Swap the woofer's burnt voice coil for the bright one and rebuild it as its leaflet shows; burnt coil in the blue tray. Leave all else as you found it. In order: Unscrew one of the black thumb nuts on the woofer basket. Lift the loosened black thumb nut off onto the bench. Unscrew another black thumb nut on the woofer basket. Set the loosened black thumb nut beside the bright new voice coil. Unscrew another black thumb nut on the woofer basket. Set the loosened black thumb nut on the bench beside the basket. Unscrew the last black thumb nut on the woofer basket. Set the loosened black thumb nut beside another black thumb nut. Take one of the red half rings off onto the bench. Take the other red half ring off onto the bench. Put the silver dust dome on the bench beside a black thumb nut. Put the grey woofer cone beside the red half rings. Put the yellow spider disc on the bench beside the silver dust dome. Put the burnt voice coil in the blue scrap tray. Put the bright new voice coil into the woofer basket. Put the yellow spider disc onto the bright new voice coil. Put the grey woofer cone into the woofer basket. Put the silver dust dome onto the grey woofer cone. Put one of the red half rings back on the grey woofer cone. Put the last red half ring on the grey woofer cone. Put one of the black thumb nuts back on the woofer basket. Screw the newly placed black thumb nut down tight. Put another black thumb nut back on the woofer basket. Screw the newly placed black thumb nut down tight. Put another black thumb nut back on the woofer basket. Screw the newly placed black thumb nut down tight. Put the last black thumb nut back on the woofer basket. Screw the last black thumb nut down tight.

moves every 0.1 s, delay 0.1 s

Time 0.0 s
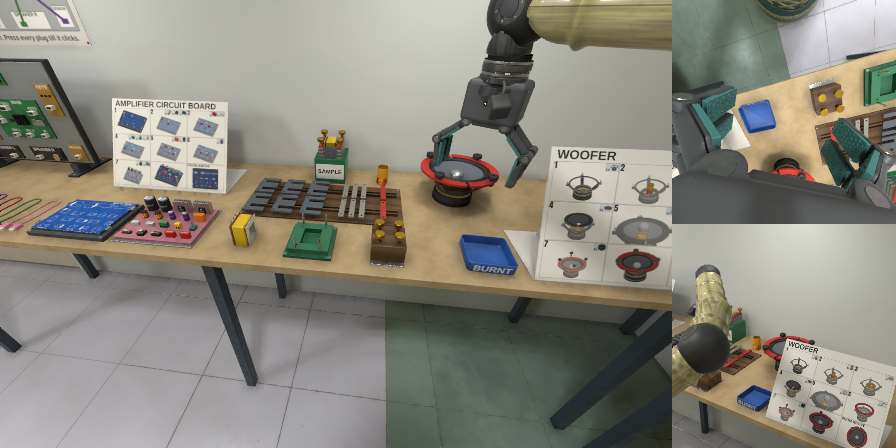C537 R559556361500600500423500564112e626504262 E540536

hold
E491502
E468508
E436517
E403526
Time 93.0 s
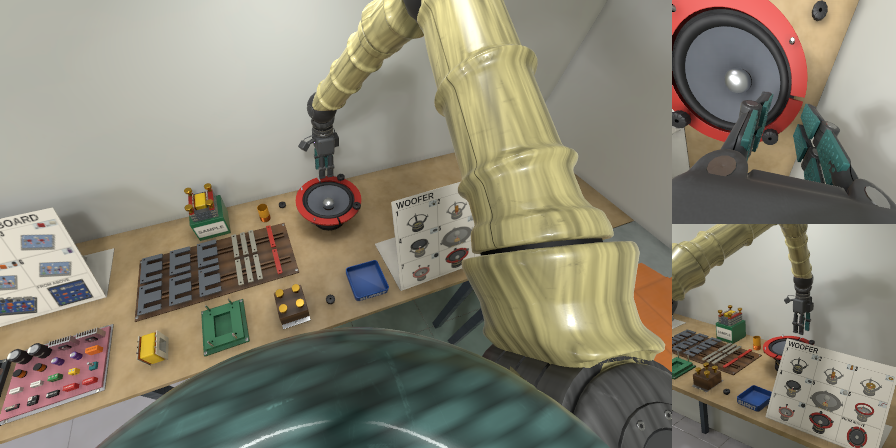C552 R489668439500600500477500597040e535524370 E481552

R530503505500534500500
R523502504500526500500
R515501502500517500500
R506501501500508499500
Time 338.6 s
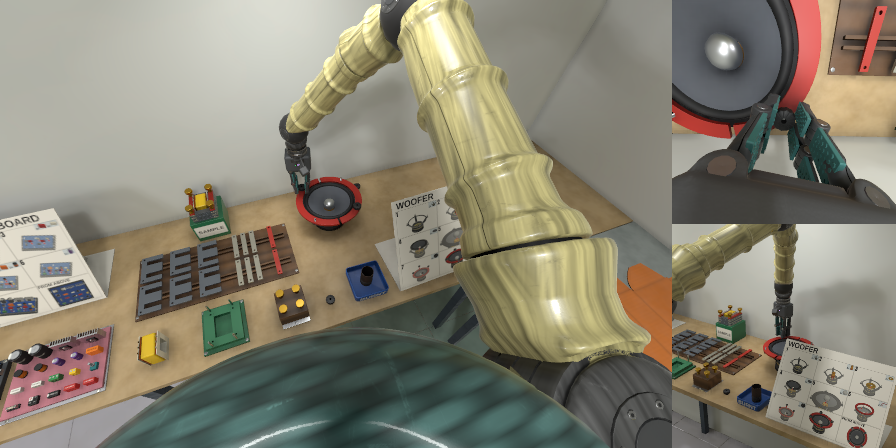C552 R467678428500600500400500504023e529533373 E481552

R499499500500554500500
R499499500500554500500
R499499499500554500500e472491489
R499499499500554500500
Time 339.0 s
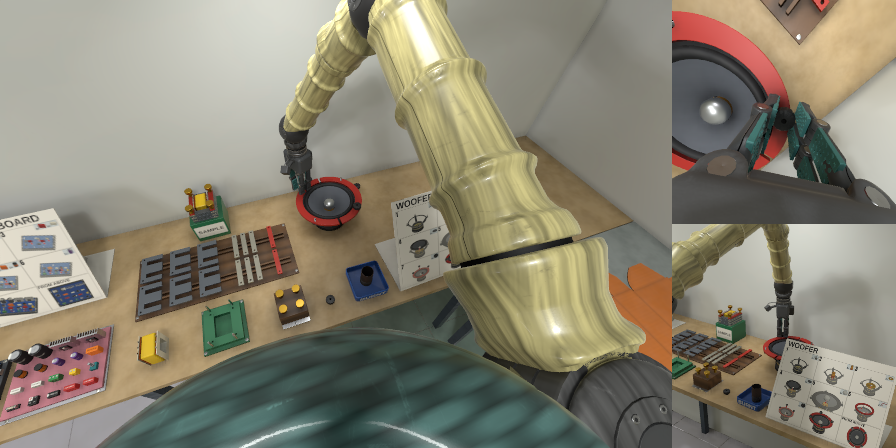C552 R467678428500600500436500577023e517528368 E481552

R499499499500549500500
R499499499500542500500
R499498499500527500500e488497494
R499498499500511500500
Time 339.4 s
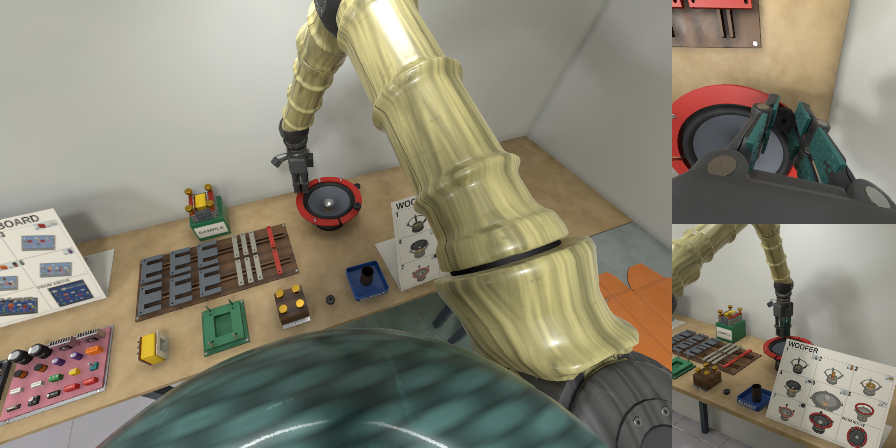C552 R467678428500600500499500600023e506526364 E481552

hold
hold
hold
R499498499500480500513
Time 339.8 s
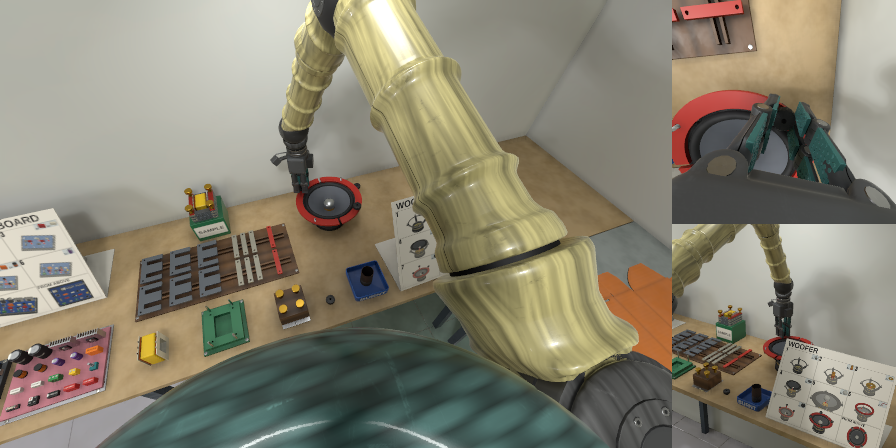C552 R467678428500600500504500600023e505526363 E481552

R500499499500460500500
R500499500500450500500e528504511
R500499500500446500500
R500499500500446500500
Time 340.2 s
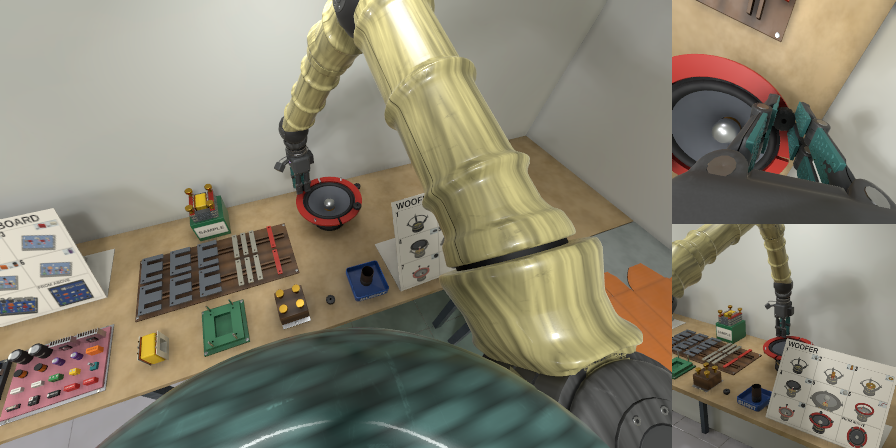C552 R467678428500600500448500585023e512527366 E481552

R500499500500445500500e531509511
R501499499500445500500
R501500499500446500500
R500500500500446500500e528514510
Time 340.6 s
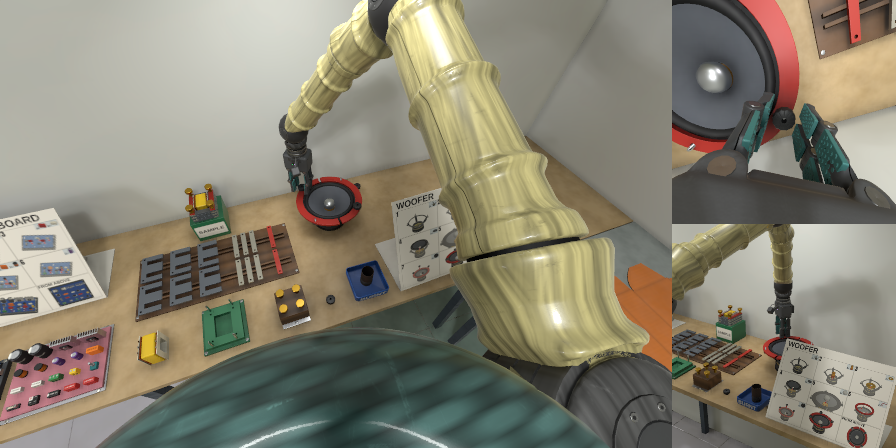C552 R467678428500600500402500518037e524531371 E481552

R500500500500446500500
R500500500500446500500
R500500500500445500500e524516507
R500501499500446499500
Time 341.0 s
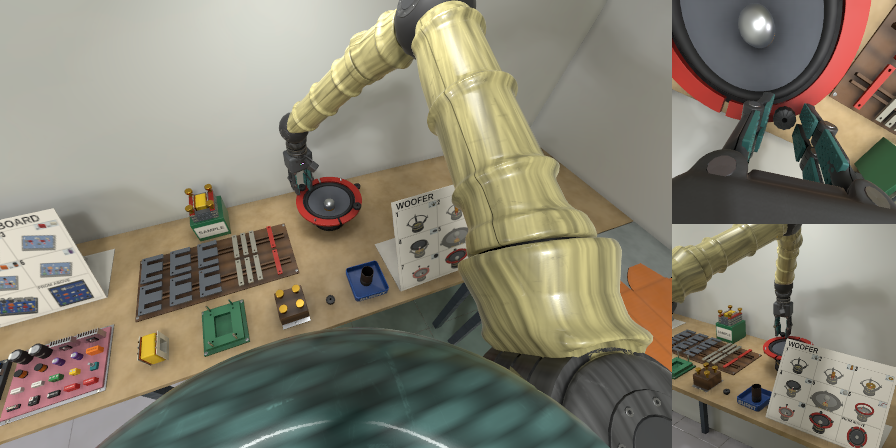C552 R467678428500600500420500439037e535536375 E481552

R500500499500446500500
R499499500500446500500e521516505
R501500500500446500500
R501500500500447500500
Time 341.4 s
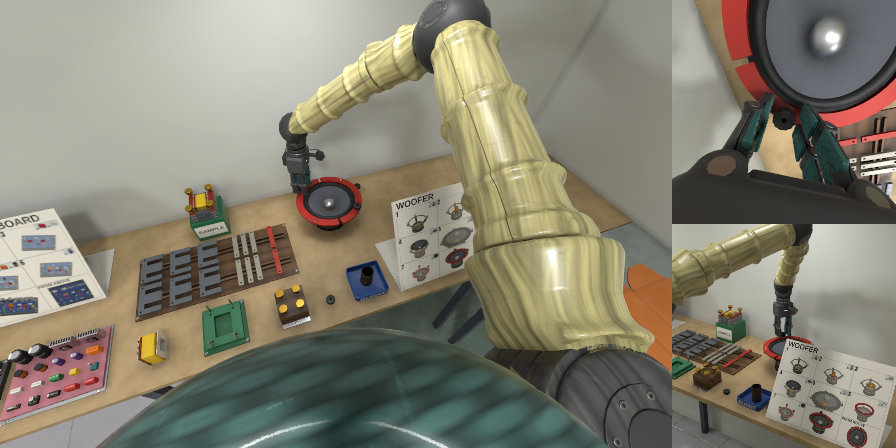C552 R467678428500600500492500400037e545543377 E481552

R499501499500448500500e513514503
R499500499500453499500
R500500500500463500483
R500500500500494500500
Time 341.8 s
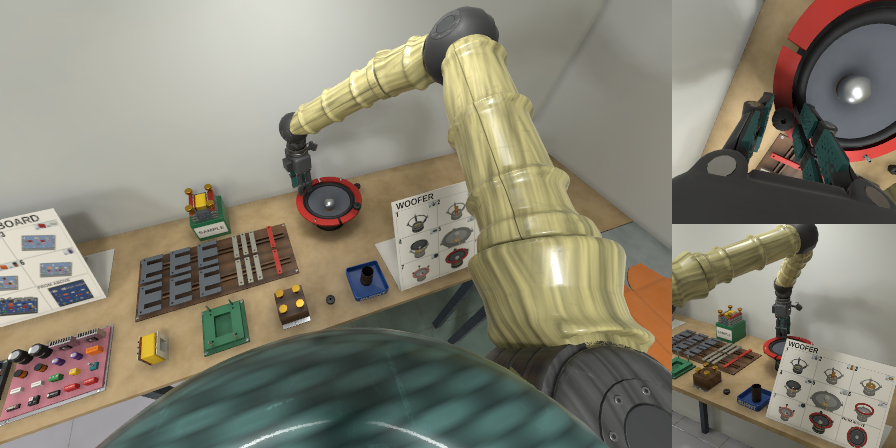C552 R467678428500600500561500421037e550549378 E481552

R500500499500528500500e495495499
R499499499500545500500
R500498500500551500500e489489498
R500498500500554500500
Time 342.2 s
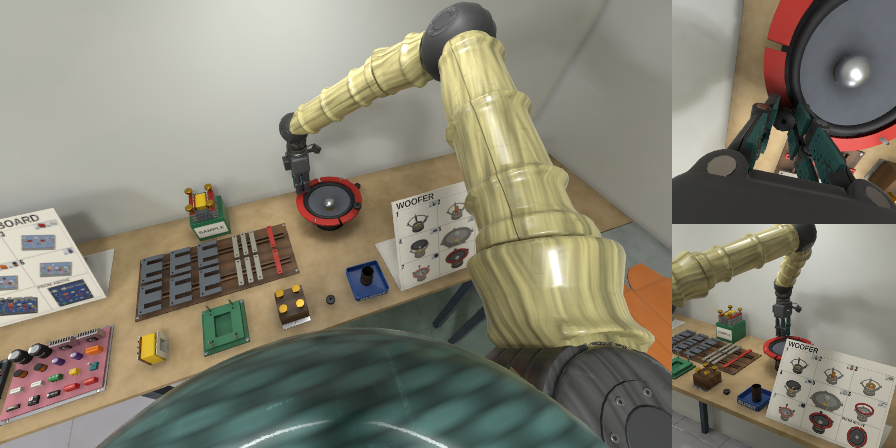C552 R467678428500600500525500403023e549547378 E481552

R500498500500555500494
R500498500500555500500e482485496
R500498500500554500500
R500498500500554500500e480484494
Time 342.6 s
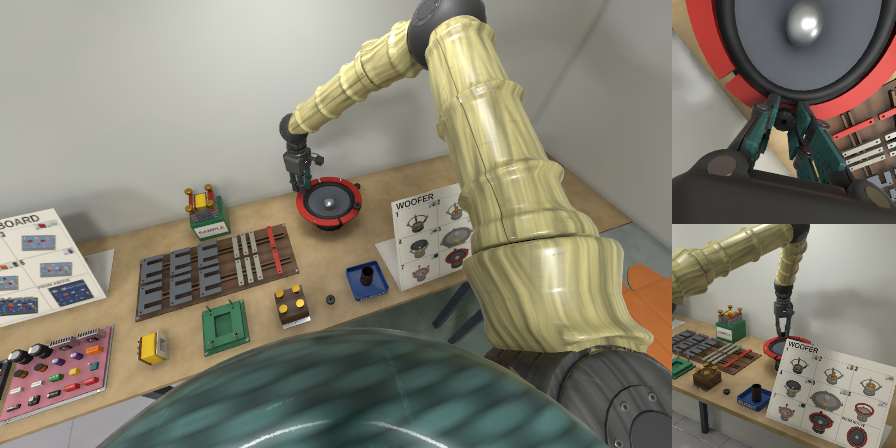C552 R467679428500600499445499417023e542542377 E481552

R500498500500555500500
R500498500500555500500e478485493
R500498500500555500500
R500498500500554500500e475487492
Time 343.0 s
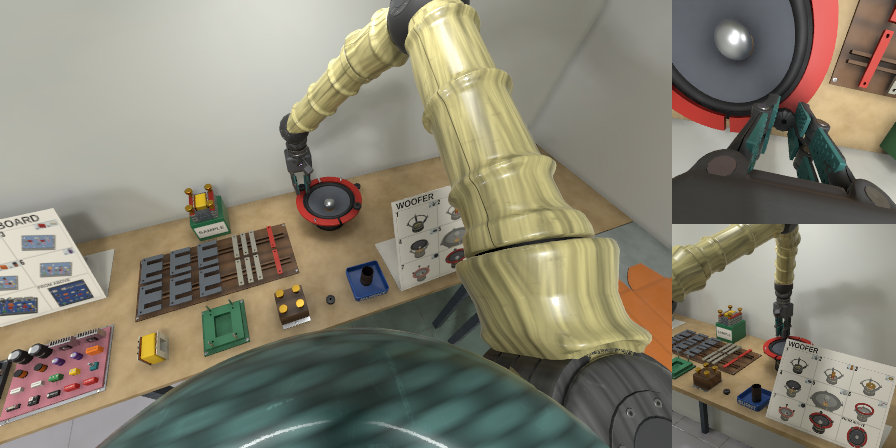C552 R467678428500600499401499485023e533535374 E481552

R500498500500554500500
R500498500500555500500e473488490
R500498500500555500500
R500498500500554499500e472490489
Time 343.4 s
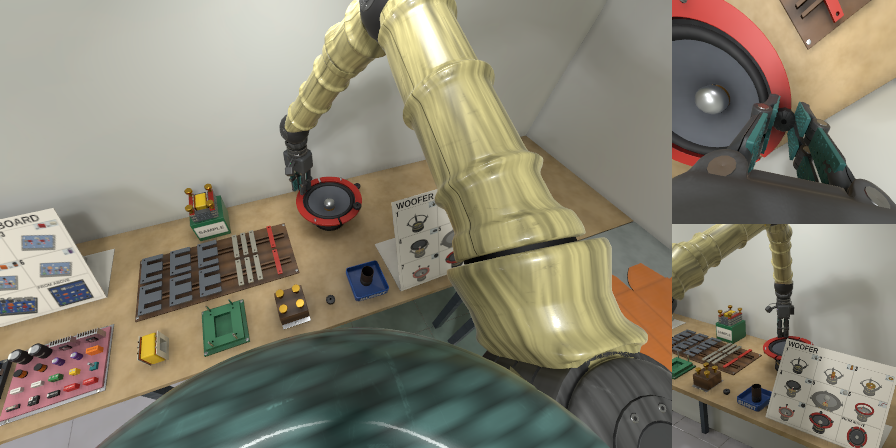C552 R467678428499600499423500564023e521530370 E481552

R500498500500554499500
R500498500500549500500
R500498500500539499514
R500498500500509499500e495498497
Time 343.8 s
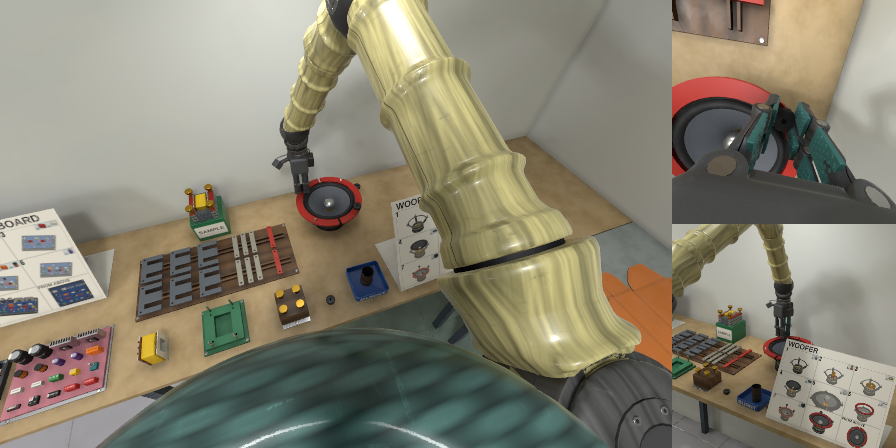C552 R467679428499600500495500600023e507527365 E481552

R500498499501475499500
R501499499500455500500
R501500500500448500500e530507512
R500500500500446500500
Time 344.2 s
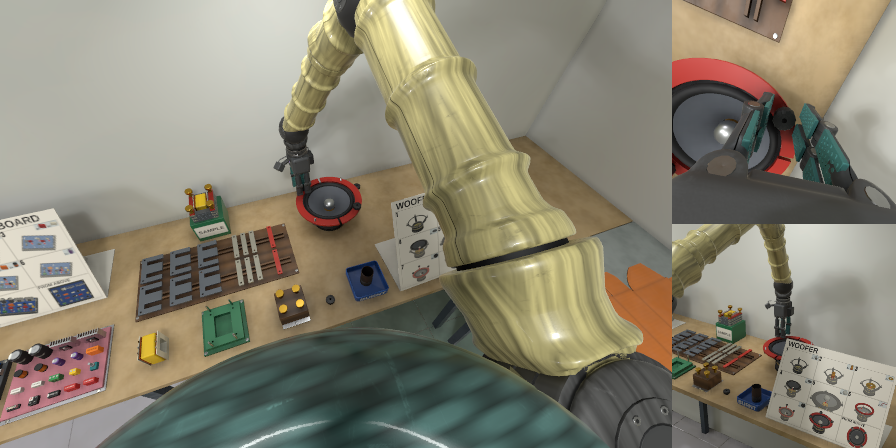C552 R467678428500600500442500582037e515528368 E481552

R500500499500445499500
R500500499500446500500e528511510
R500500500500446500500
R501500501500445500500e528513509
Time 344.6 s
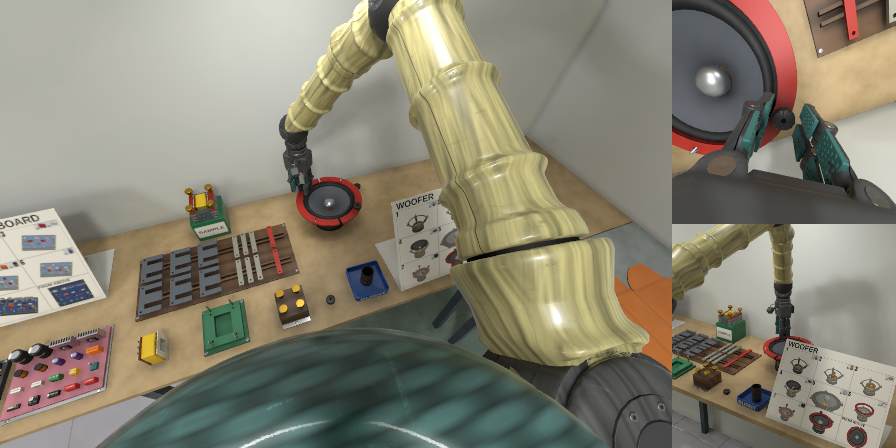C552 R468678428500600500403500522037e525531371 E481552

R500500500500446500500
R500501499500446500500e525516508
R499500499500446500500
R500500499500446499500e522516506
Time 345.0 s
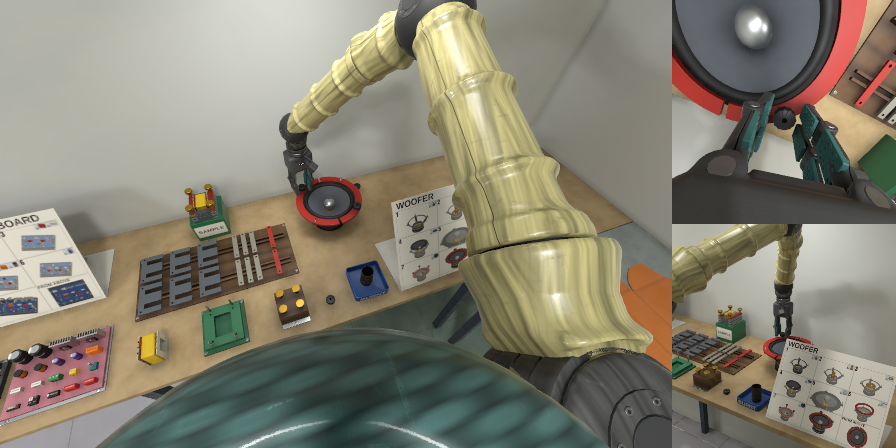C552 R467678428500600500418500443037e536537375 E481552

R500499500500446499500
R500500500500445500500
R500500500500446500500e517514504
R500500500500447500500
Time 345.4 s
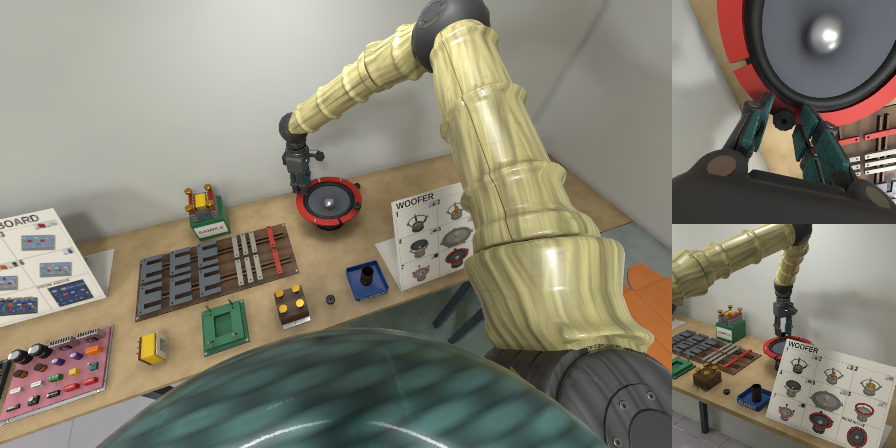C552 R467678428501600500498500400037e546545378 E481552

R500500500500447500500e515514503
R500500499500452500500
R500500499500460500482
R500500499500487500500e504504501
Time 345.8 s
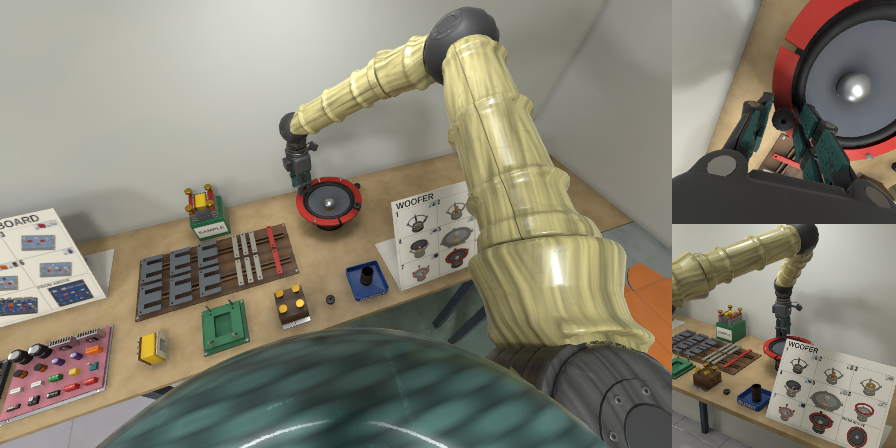C552 R467678428500600500559500419037e550549378 E481552

R499500500500521500500
R500500500500543500500e490490498
R500499500500551500500
R500499500500553500494e487487497
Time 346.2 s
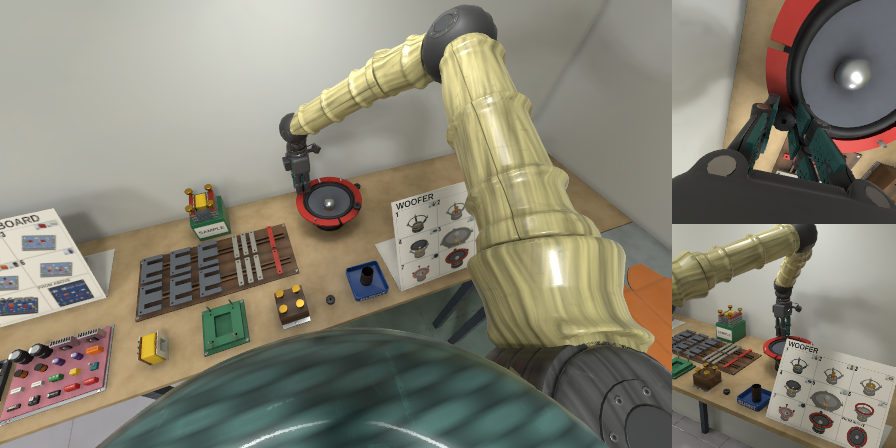C552 R467678428500600500528500404024e550548378 E481552

R500499500500554500500
R500499500500554500500e483485496
R500499500500555500500
R500499500500555500500e480485495
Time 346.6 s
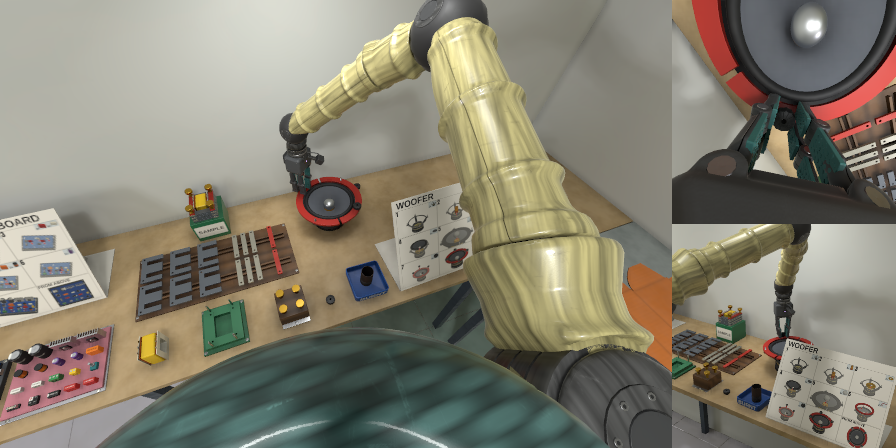C552 R467678428500600499449499414023e543542377 E481552

R500499501500555500500
R500499501500555499500e478487494
R500499501500555499500
R500499501501554500500
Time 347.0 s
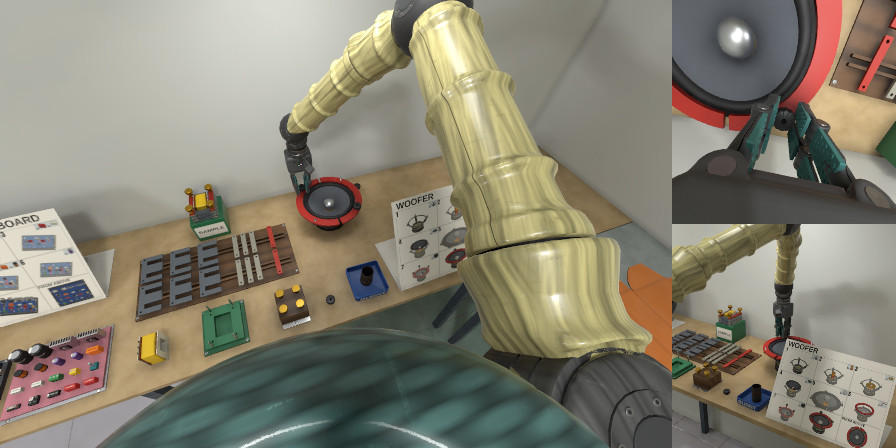C552 R467678428500600499402499481023e534536375 E481552

R500499500501554499500
R500499500500555499500e472489491
R500499500500555500500
R500499500500554500500
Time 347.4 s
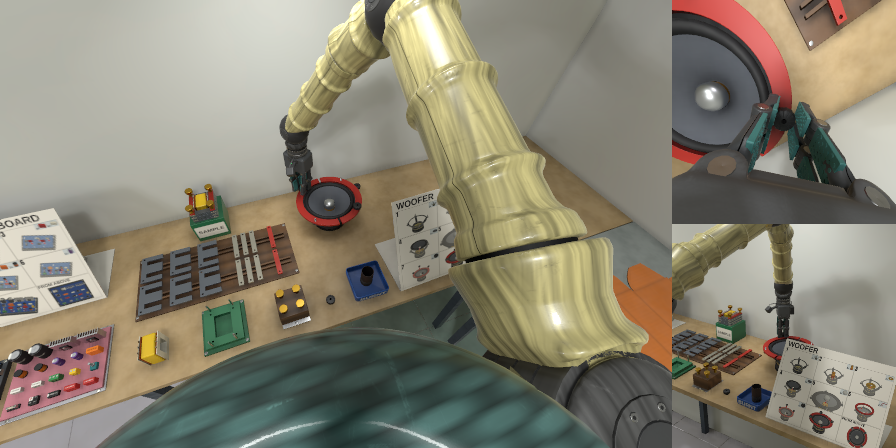C552 R467678428499600500420500560023e523531371 E481552

R500499500500554499500
R500499500500550499500e472493489
R500499500500543499500
R500499500500529499500
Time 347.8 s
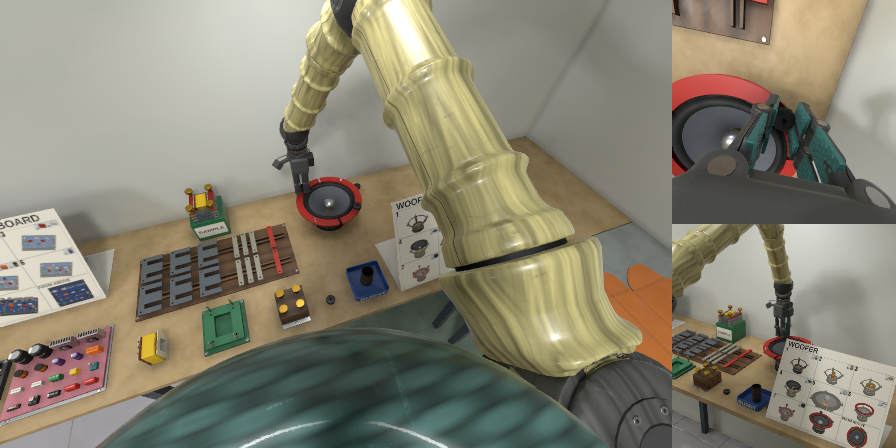C552 R468679428499600500486500599023e511527366 E481552

R500499500500512500500
hold
hold
R500499500500481500514
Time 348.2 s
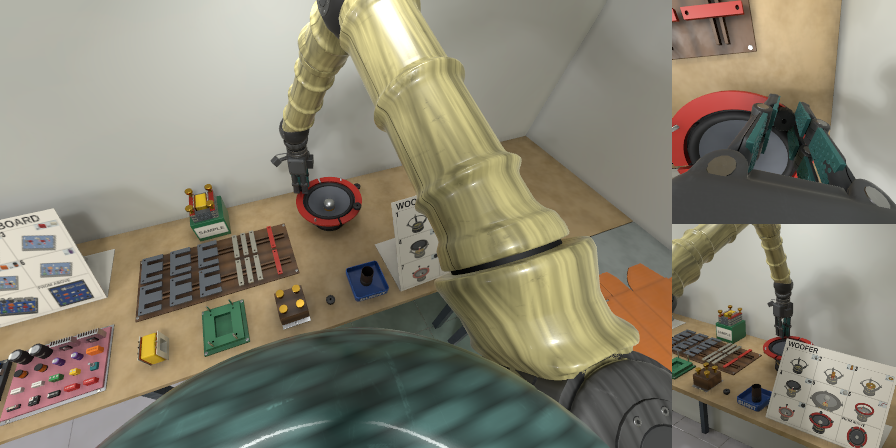C552 R467679428499600500504500600023e507527364 E481552

R500499500500461499500e522504509
R500499499500451499500
R501499499500447500500
R500500499500446500500
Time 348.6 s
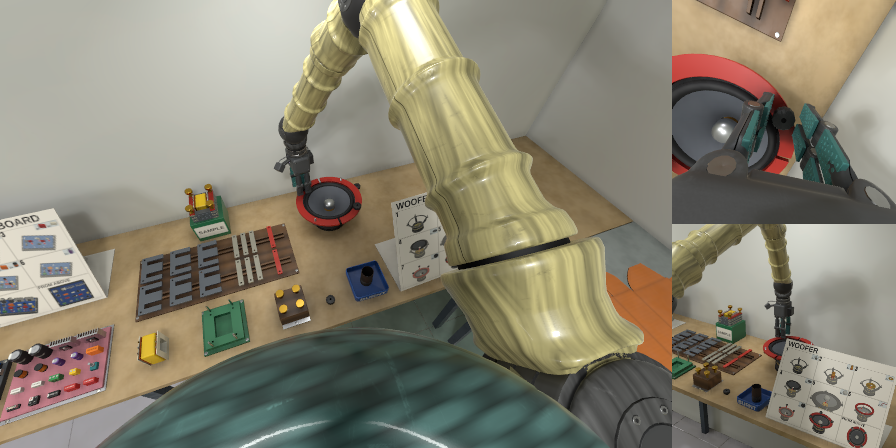C552 R467678428500600500448500585037e513528367 E481552

R500501500500445500500e531511511
R500501500500445500500
R501500500500446500500
R500499499500446500500e527514509
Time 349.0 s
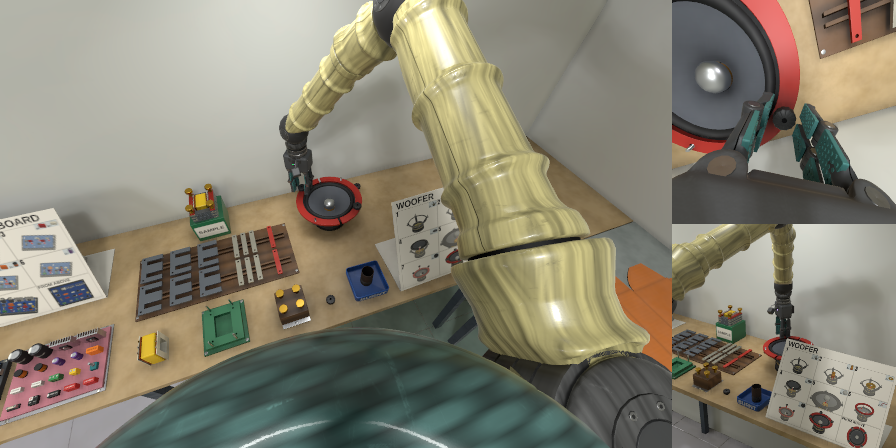C552 R467678428500600500402500518037e526532372 E481552

R499500499500446499500
R500500500500446499500
R500500500500446500500e524516507
R500500500499446500500
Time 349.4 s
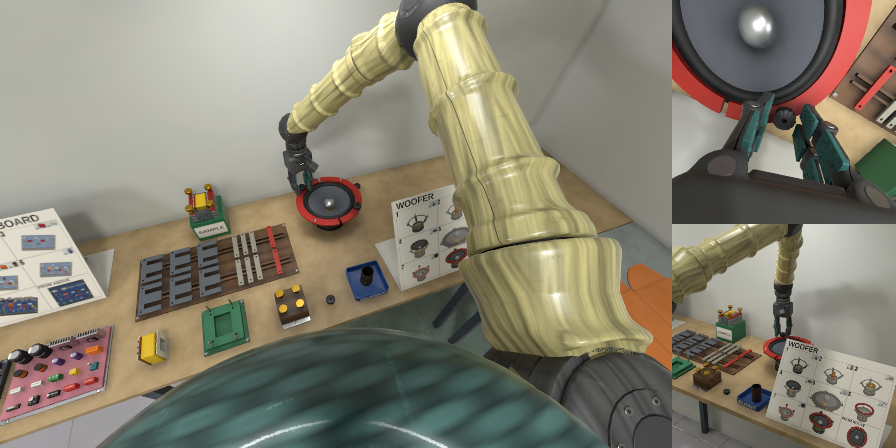C552 R467678428500600500421500439037e536537375 E481552

R501500500500446500500
R500500500500445500500e518514504
R499500499500446500500
R500500499500447500500e517514503
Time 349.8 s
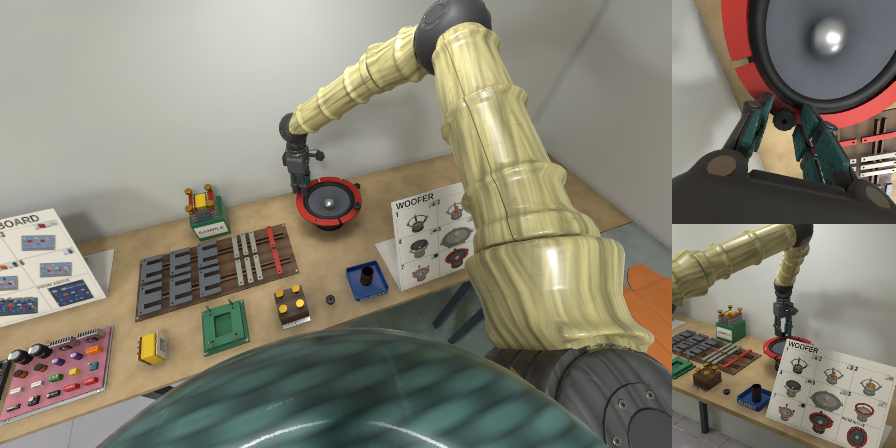C552 R467678428500600500492500400037e545544377 E481552

R500500499500448500500
R500500500500454500500e512512502
R499500500500463500482
R500500500500494500500
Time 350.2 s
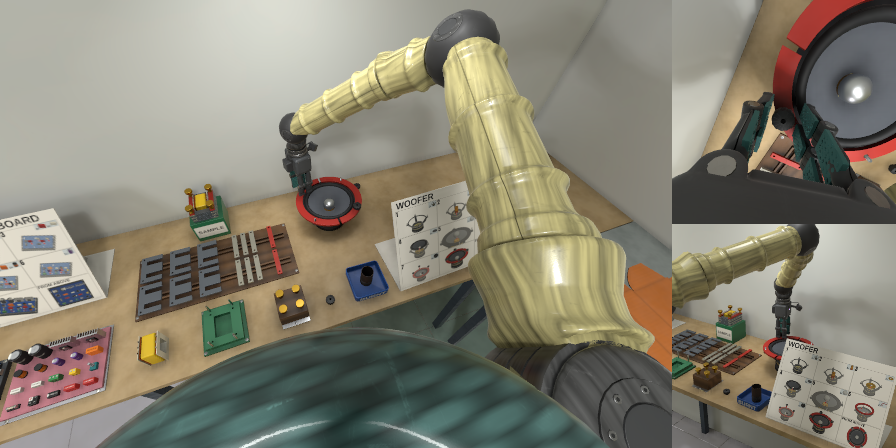C552 R467678428500600500561500421037e551550379 E481552

R500499500500528500500e494493499
R500500499500545500500
R500500499500551500500e488489498
R500500499500553500494
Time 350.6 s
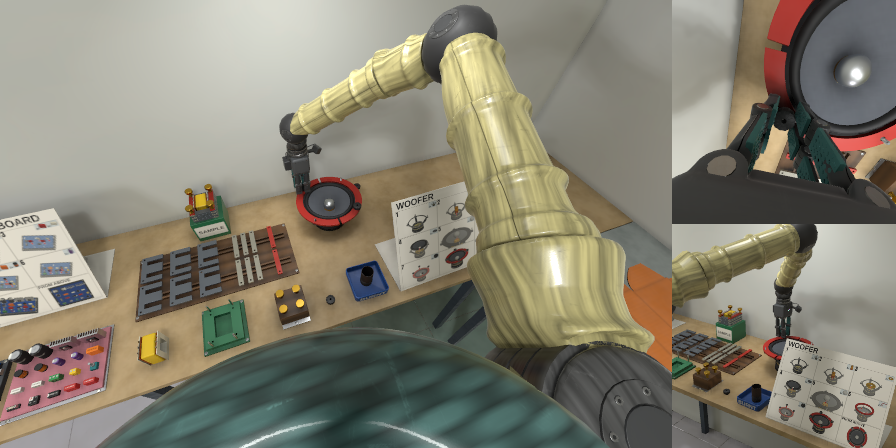C552 R467678428500600500524500403024e549548378 E481552

R500500499500554500500e485487497
R500499499500554500500
R500499499500554500500e481486496
R500499499500555500500
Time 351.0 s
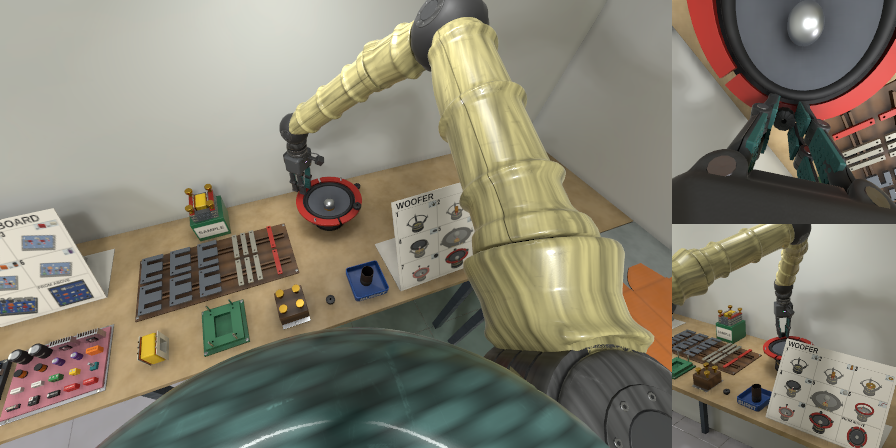C552 R467678428499600500445500416023e543542377 E481552

R500499500499555500500e479487495
R500499500499555500500
R500499500500555500500e477486493
R500499499500554500500
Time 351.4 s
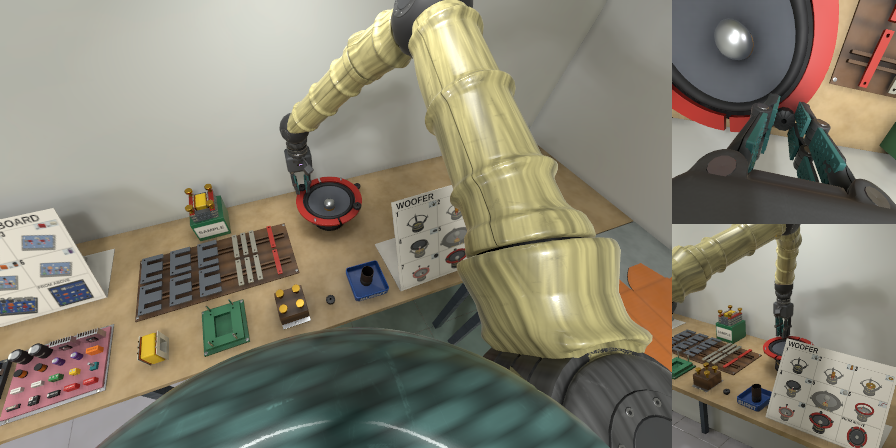C552 R467678428499600500401499485023e534536374 E481552

R500499499500554500500
R500499499500555500500e473488491
R499499499500555499500
R500499499500554499500
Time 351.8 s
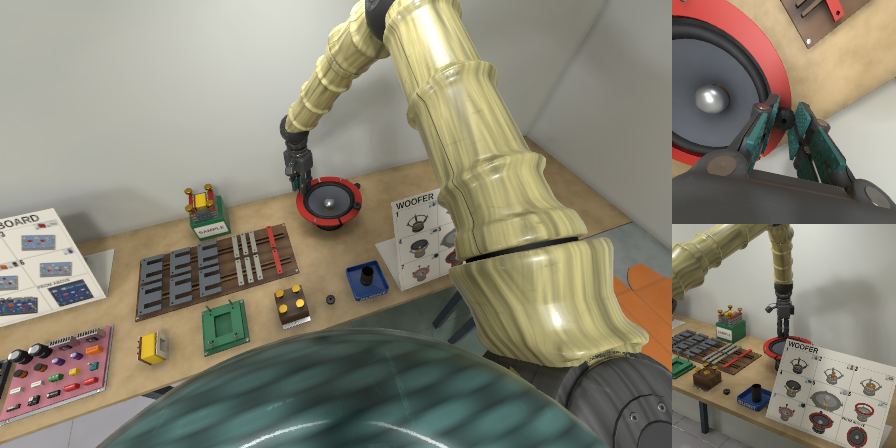C552 R467678428499600500423500564023e523530371 E481552

R499499499500553500500e472492490
R500499499500549500500
R500499499500540500514
R500499499500510499500
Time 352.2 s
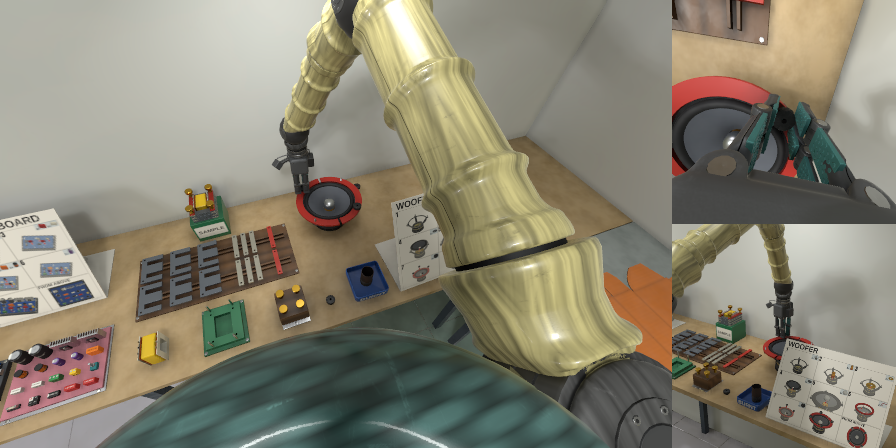C552 R467679428499600500489500599023e511527366 E481552

R500499500500475499500e514504506
R500500500500455500500
R501500501500448500500
R500500500500446500500e529509511
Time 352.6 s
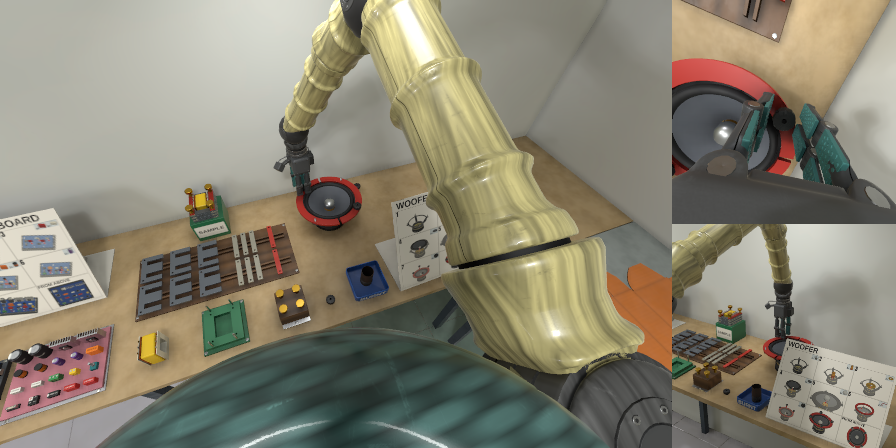C552 R467678428500600500452500588037e514528367 E481552

R499500499500445500500
R500500499500445500500e529512510
R501500500500446500500
R501500500500446500500e526514509
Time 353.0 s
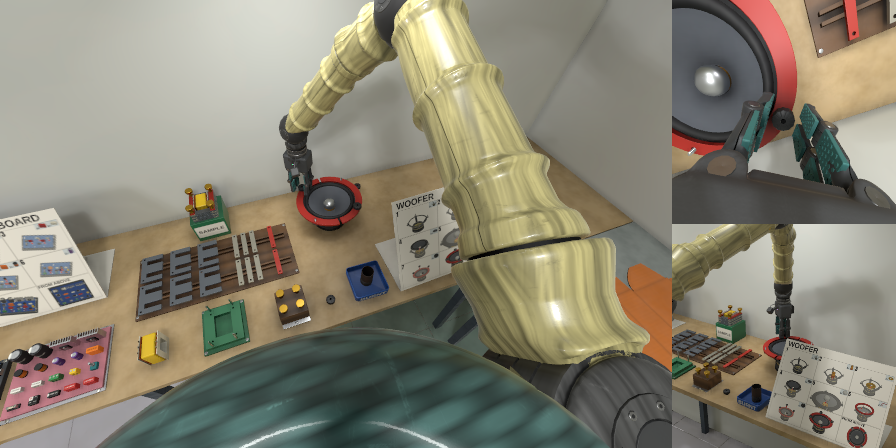C552 R467678428500600500402500522037e527532372 E481552

R499500500500445500500
R499500500500446500500e523515507
R500500499500446499500
R501500500500446500500e521515505
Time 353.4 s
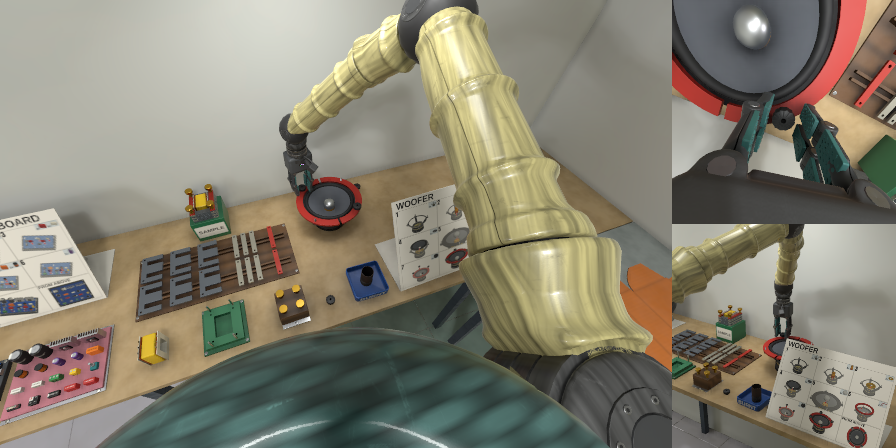C552 R467679428500600499418500443037e537538376 E481552

R500500500500446500500
R500500500500446500500e519515504
R499499500500446500500
R500500499500446500500e516514503
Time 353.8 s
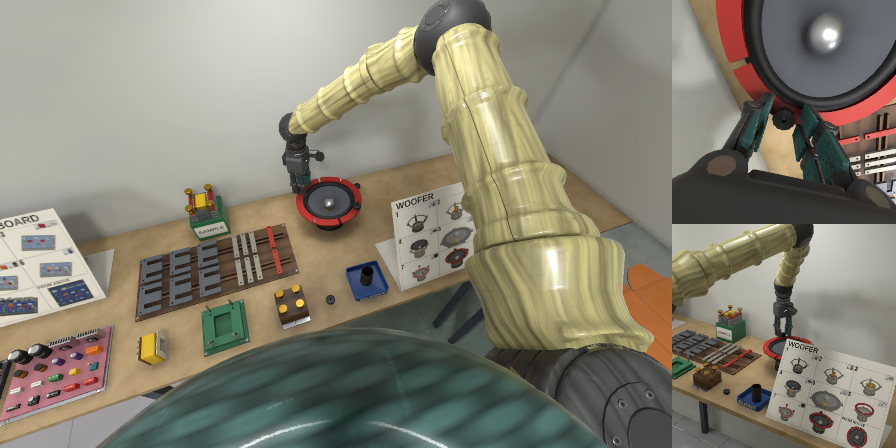C552 R467678428500600500487500401037e545544378 E481552

R500500499500447500500
R500500500500452500500e512512502
R500500500500460500482
R500500500500487500500
